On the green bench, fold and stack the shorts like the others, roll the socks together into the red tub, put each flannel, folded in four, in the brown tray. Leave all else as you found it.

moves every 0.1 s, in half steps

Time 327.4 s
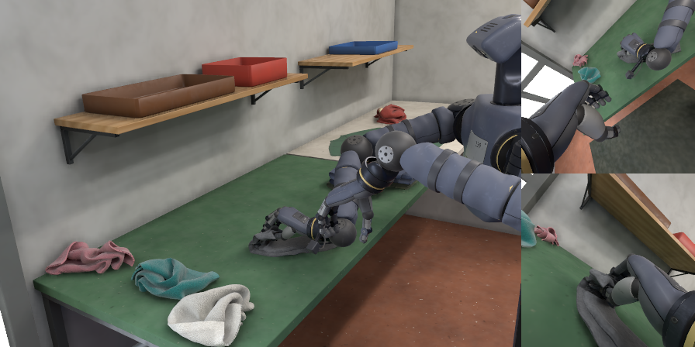C519 R497653561433563540446422532002t516538624i522556627m502553628r487548622l472549609e566610603 L541616482500600500578500438052t515487624i521420625m504420625r487419622l473417609e617586413

Rm504481490
hold
hold
hold
hold
Rt505543474
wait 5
R502502498499500496500t505540478i496471486m503483490r500500499l500502500
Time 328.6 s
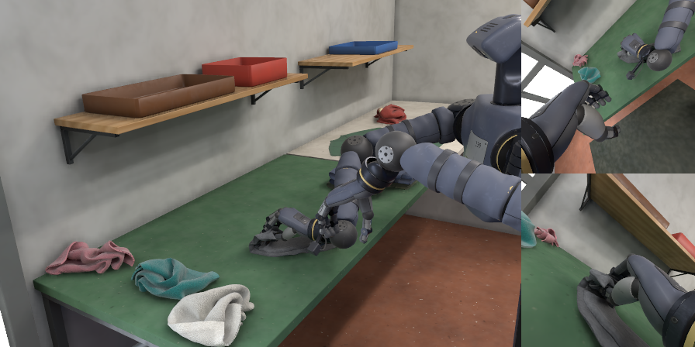C519 R497653561432562540447421531002t516538624i522556627m502553628r487548622l472549609e566610603 L541616482500600500578500438052t515487624i521420625m504420625r487419622l473417609e617586413

R507502495497500493500t502526489i498481492m502491493r500503499l500504500
R507502495496500491500t499501499i499502498m501509499r500513500l499512500
R507502495494500490500t498501500i498502499m501502497r500508500l500506500
R505500495492500488500t498491501i495511499m502509498r501509499l500510500
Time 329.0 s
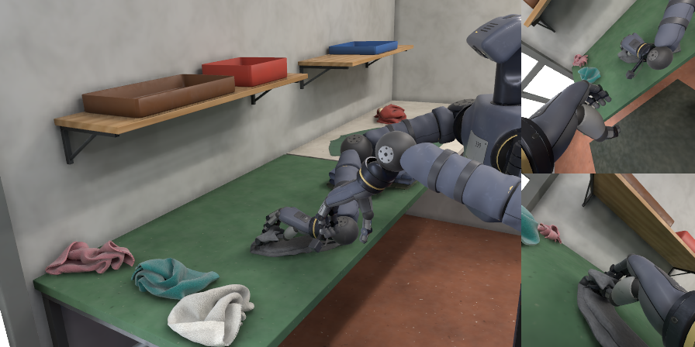C519 R499653561436566538443425533006t517537624i524558627m503558627r487555622l472556609e566609605 L541616482500600500578500438052t515487624i521420625m504420625r487419622l473417609e617586413

R508500494492500488500t499495501i497502498m501502498r501503500l501505500
R510502494492500488500t499487500i497510497m501512498r500510500l500511500
R510502492493500486500t499494499i499502498m500503499r500505501l500505500
R510502492493500486500t500490499i501507500m500507500r500510500l500509500
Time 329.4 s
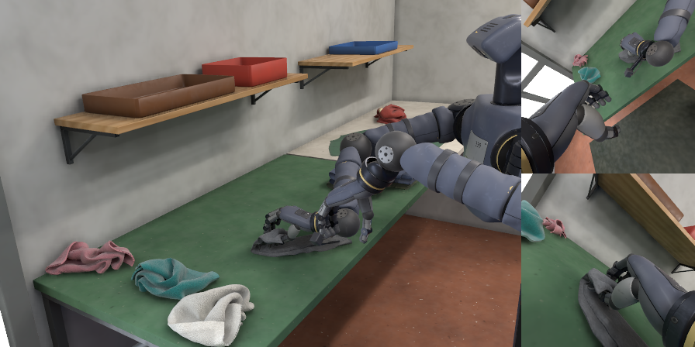C519 R501653559443575534435434538026t514526624i519567624m505567624r487565621l472567609e565608606 L541616482500600500578500438052t515487624i521420625m504420625r487419622l473417609e617586413

R512504494491500486500t501496500l500506500
R512504494491500486500t501498500i501503501
R512504492491500486500l500503500
R512502492493500486500t500501500r500501500
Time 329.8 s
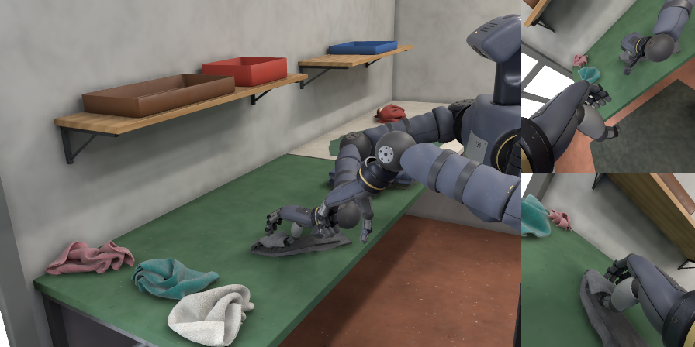C519 R504654558450581529430442541033t515522624i521571625m504570625r488571621l472572609e565608608 L541616482500600500578500438052t515487624i521420625m504420625r487419622l473417609e617586413

R512502492493500486500
R510502494492500488500e497486505
R510502494494500488500
R510502494494500490500
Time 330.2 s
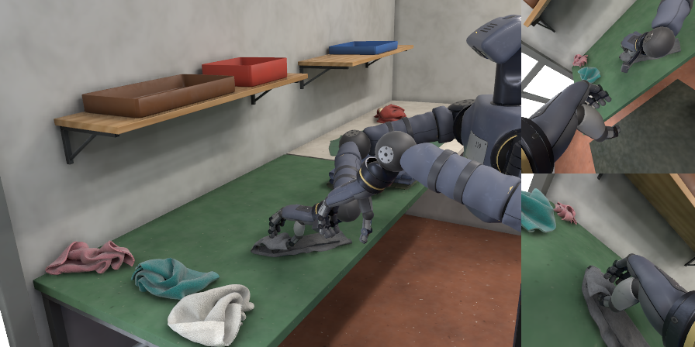C519 R506654556458587525425451544033t515522624i521571625m504570625r488571621l472573610e565607609 L541616482500600500578500438052t515487624i521420625m504420625r487419622l473417609e617587413

R510502494494500490500
R509504496495500493500
R507502495497500493500
R505502497
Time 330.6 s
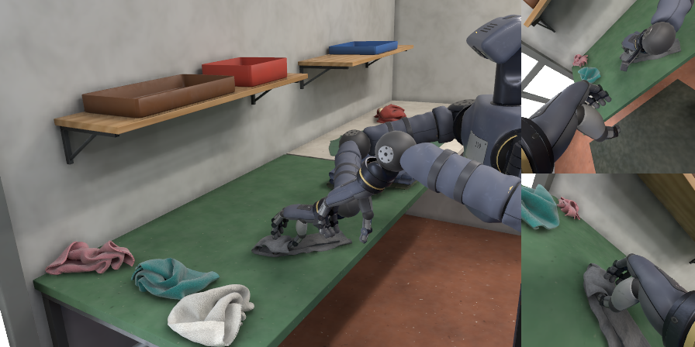C519 R509654555464591521422458546033t515522624i521571625m504570625r488571621l472573610e565607610 L541616482500600500578500438052t515487624i521420625m504420625r487419622l473417609e617587413

hold
hold
hold
R510502494495500495500
R519502490492500490500
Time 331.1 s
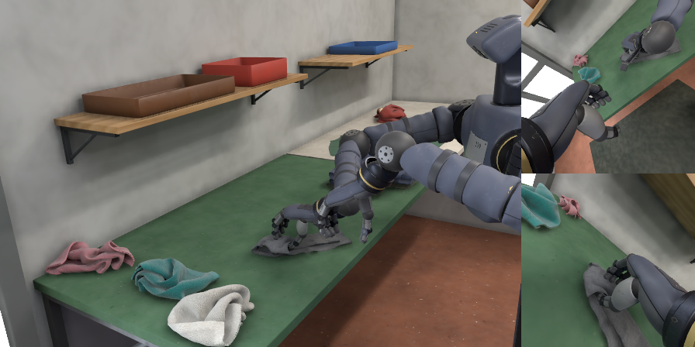C519 R510654554466592520421461546033t515522624i521571625m504570625r488571621l472573610e565607610 L541616482500600500578500438052t515487624i521420625m504420625r487419622l473417609e617587413

R520502492490500488500
R515500495490500488500t500498500i500503500m500503500r500502500l500502500
R509490498491500486500
R504482501491498484500t500496500i500505500m500505500r500504500l500504500
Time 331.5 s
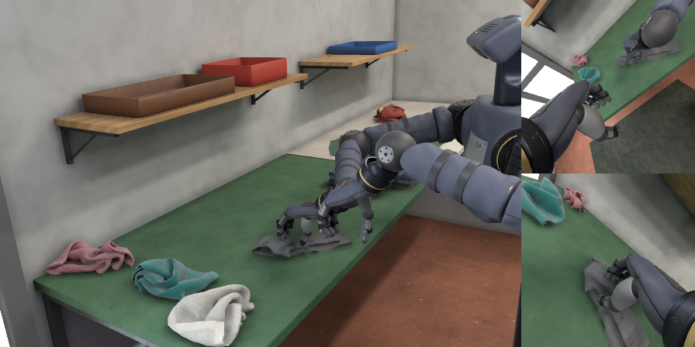C519 R514653553475596514417472549036t515521624i521573625m504573625r488573621l472575610e566608612 L541616482500600500578500438052t515487624i521420625m504420625r487419622l473417609e617587413

R502472500490496481500i500503500
R500466502490496481500t500496500i500504500m500504500r500504500l500504500
R495466505491498486500t500496500r500503500l500503500
R488470508492498488500t500496500i500504500m500504500r500504500l500504500e497474512
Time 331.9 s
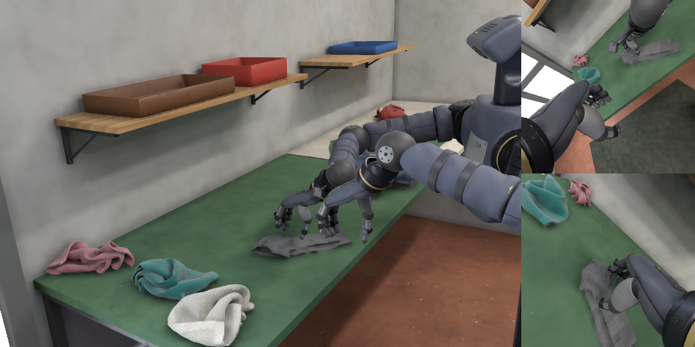C519 R514647553487599506414486548045t515517624i521577625m504577625r488577621l472579610e565605615 L541616482500600500578500438052t515487624i521420625m504420625r487419622l473417609e617587413

R484474509494498488500t500497500r500503500e497470512
R479474512496498489500t500496500i500503500m500504500r500504500l500504500e498472510
R479478512496498491500i500502500e500482510
R477478513494498490500t500496500i500503500m500503500r500503500l500503500
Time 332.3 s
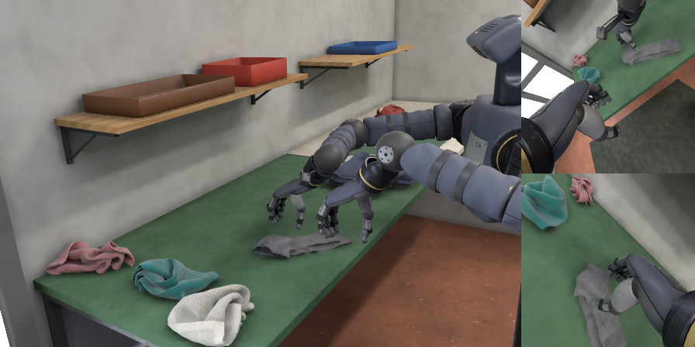C519 R510641555495600503412494547053t515513624i521580625m504581625r488581621l472584610e565600617 L541616482500600500578500438052t515487624i521420625m504420625r487419622l473417609e617586413

R477482513495498493500r500502500
R477486511495498493500
R486492507
R495498503
